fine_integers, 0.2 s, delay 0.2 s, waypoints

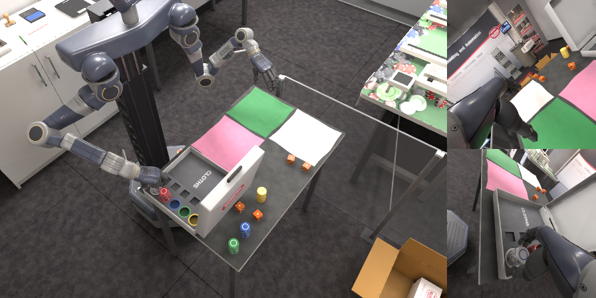R 334 -281 67, 2 -2 -100, 58 82 0, 52, tips 15 13 124, 24 80 125, 6 80 126, -10 41 66, -22 39 59. L 407 360 203, 32 -9 -94, -91 24 -34, 96, tips 15 12 123, 21 -106 124, 4 -106 125, -13 -107 122, -28 -104 102. Base. Camera 1052 -637 1284, -40 45 -80, 76 65 -2
33423,-28111,6720,9420,29765,-169,5191,1479,1318,12438,2395,7984,12532,642,8034,12564,-976,4054,6559,-2170,3943,5859,40712,35987,20261,-17693,23057,-4001,9600,1503,1199,12308,2110,-10568,12423,401,-10621,12529,-1255,-10690,12154,-2815,-10437,10222,0,0,0

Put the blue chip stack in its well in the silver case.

33878,-27845,10460,9434,29818,-101,5345,1520,1282,12438,2406,7990,12534,638,8111,12560,-976,4052,6530,-2137,3953,5837,40703,36020,20254,-17663,22940,-3851,9600,1503,1200,12308,2110,-10568,12423,401,-10621,12529,-1255,-10690,12154,-2815,-10437,10222,45,0,0
